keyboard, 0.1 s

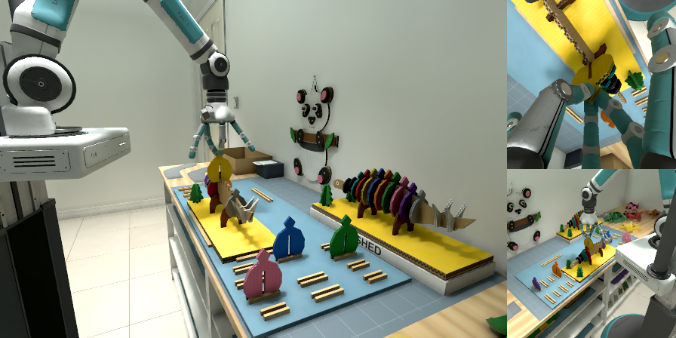R -110 137 856, 1 100 1, -41 0 91, 2, tips 0 -8 146, 90 -29 145, 6 8 147, -6 7 146, -100 -33 140. Base. Camera 371, 0 22 97, 100 1 0

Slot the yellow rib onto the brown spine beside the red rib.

> f2 s1 z6
